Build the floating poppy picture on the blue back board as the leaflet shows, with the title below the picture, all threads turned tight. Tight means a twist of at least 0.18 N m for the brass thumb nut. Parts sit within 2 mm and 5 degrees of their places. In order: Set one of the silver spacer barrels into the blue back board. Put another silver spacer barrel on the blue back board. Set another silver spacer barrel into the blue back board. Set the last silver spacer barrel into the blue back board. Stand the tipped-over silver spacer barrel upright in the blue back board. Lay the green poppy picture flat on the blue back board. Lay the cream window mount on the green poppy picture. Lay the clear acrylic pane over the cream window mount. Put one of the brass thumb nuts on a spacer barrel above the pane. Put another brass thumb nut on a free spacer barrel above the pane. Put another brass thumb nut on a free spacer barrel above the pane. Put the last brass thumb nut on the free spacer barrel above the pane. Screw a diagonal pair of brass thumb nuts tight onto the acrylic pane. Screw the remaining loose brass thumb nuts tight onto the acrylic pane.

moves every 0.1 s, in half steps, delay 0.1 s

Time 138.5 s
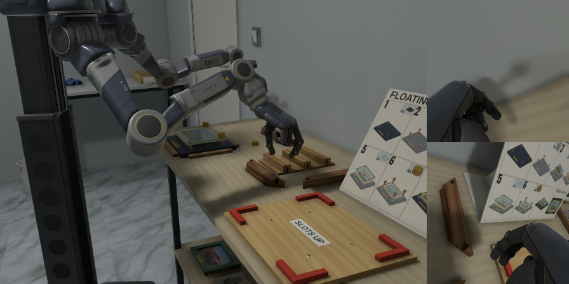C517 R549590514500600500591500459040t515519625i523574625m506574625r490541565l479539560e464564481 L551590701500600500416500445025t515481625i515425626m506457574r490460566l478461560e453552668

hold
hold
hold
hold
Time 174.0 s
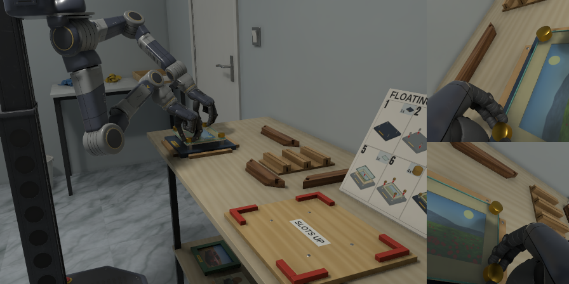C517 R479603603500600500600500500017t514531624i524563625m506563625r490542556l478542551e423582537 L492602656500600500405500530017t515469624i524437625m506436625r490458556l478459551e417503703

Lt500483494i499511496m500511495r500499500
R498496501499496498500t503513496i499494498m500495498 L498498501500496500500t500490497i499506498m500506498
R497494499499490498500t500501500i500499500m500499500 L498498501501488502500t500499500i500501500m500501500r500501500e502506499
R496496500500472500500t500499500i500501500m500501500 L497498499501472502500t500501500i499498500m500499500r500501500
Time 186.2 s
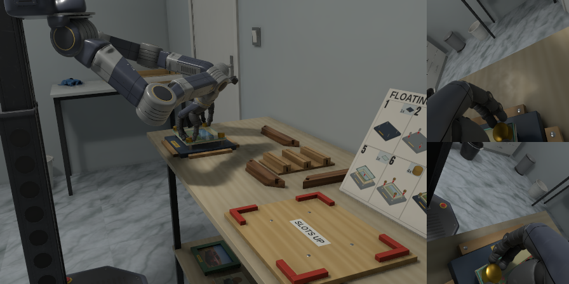C517 R480602603500600500417500555024t515528624i524567625m506566624r490543556l478541551e464556527 L492602657499600500563500423023t516471623i524433626m505433625r490457556l478459551e440533662

Rt500502500i500497500m501499501r500497509l501498508 Lt500502501i500503500m501503500r500502507l501502506
R498500501500504500500t500504500i500495500m501497501r500498510 L497500503500504500500t499503501i500506500m501505500r500503510l501502509
R498502501500510500500i500495500r500499508 L497502503500508500500t499503501m501505500
R496502501500524500500t500501500i500499500m500499500 L496502500500524500500t499497499i500501499m501501499e496496517
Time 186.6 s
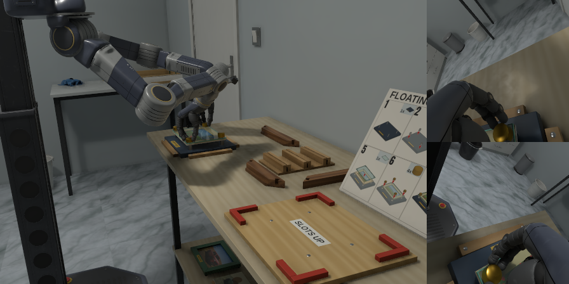C517 R479602603500600500418499557021t515529624i524565626m507565626r490540565l479539558e464556527 L492602657499600500562501421022t516474624i524437626m506436626r490460563l479461558e440533663

R497502499499542498500t501510497i499495498m499496498r500500499l500500499 L497500499499544498500t500488497i499503498m500503497r500500499l500500499
R497502499499570498500t502520493i498492497m499492496r500500497l500500497 L499498498499570498500t500486496i499504498m500504497r500500497l501500497
R497500499500594500500t503524491i498489496m499489495 L497498499500594500500t500487497i499506498m500506498e475488568
R497500499500606500500t503522492r500500497 L496498500500606500500t500486496i499507498m500507498r500500497l501500497
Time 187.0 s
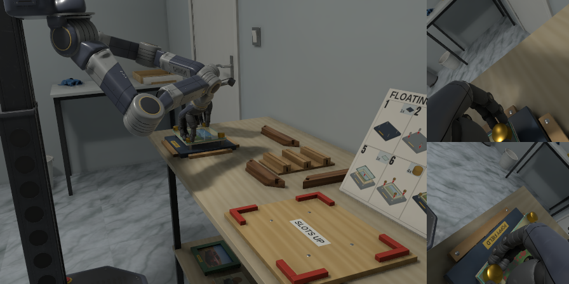C517 R479602603500600500448500585018t515531624i524564625m506564625r490540564l479539557e456562522 L492602657500600500524500403019t516471624i523438625m506436624r490460563l479461558e437533671

R496500500500608500500i498488497m500489496r500500497l501501498e399556483 L496498500500608500500t500484495i499508497m500508497r500500497e462474581
R496500500498608501500t503521493i498488496l501501498 L496498500500608500500t500481494i499509497m499509496l500500498
R497500499498608501500r500500497l501501498 L496498501500608500500t500479493i498510497m499510496r500500497l500500498e447466580
R497500499497608499500r500500497l500500498 L494498502500606500500l500500498e443460575
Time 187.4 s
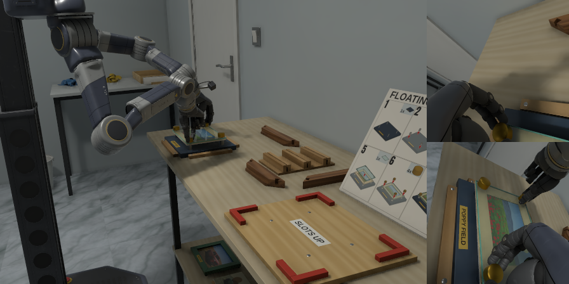C517 R479602603499600500527500596018t515531624i524563625m506564625r490540561l479540555e434574518 L492602656500600500445500416018t517471624i524438625m506437624r490460560l479461555e429528688

R497500499497606499500 L494498502500604500500r500499497l500499498
R497498499499590498500r500501498l500500498 L494498502500590500500i498511496l500499498e451464551
R497498497499572498500e441514570 L494498502498570501500
R496500495498562501500 L496498501498560501500t498482494i498513496r499499499l500499499
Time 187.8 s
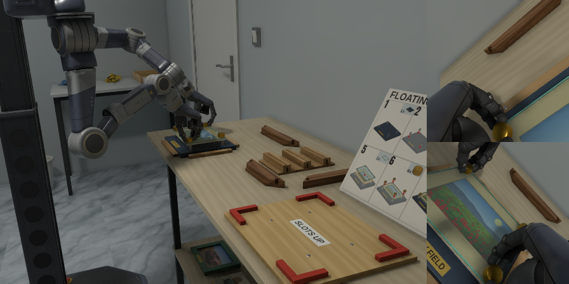C517 R479602603500600501584500554018t515530624i524563625m506564625r490540558l479540553e411583534 L492602656500600501403500474017t518469623i523436625m505437625r491459557l479460552e418520702

R496500495498558501500t504523492r499501499l500501499 L496498501498558501500e488460513
R497500497497556499500 L496498501500556500500
R497500497497556499500 L496498501500554500500t497483494m501511495r500498499l500499499
R497498497500540500500r500501499l500501499 L497498503498536501500e520442484
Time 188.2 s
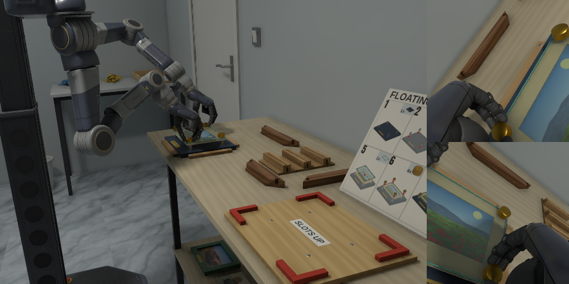C517 R479602603500600500599500513017t516531624i525563625m506564625r490542557l478541551e415583537 L491602656500600501402500518017t518468623i523436625m505436625r490459557l478459552e415511705

R497498497500516500500e522500507 L500496504499514498500
L499496503
L499498503500498500500
Lt497484494
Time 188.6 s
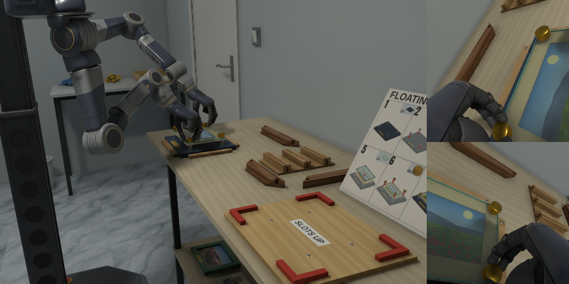C517 R479602603500600500600500500017t517531624i525564625m506564625r490542556l478542551e422582537 L491602656501600500405501530017t517468623i524436625m506435625r490457556l478458551e417504704

hold
Rt501519493i497489497m499490496r500501500 Lt497485495i498512496m500511495
R497498497500494500500t500509498i499495499m500496499 L497498503501492502500t499493498i499505498m500505498
R497498499500488500500t500499500i500501500m500501500r500499500 L497496503501486502500t501500500i500499500m500499500
